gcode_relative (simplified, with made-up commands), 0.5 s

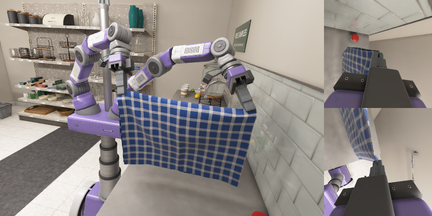R 426 315 419, 46 23 -86, 89 -6 46, 3. L 438 735 418, 58 41 -71, 81 -14 58, 2. Camera 990 581 584, -92 -19 -34, -22 97 5

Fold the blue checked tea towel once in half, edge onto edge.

T1 G91 G1 X34.1 Y-2.8 Z-33.3 A0.0 B0.0 C0.0 S1.3
T2 G91 G1 X18.4 Y-0.9 Z-33.8 A0.0 B0.0 C0.0 S1.1
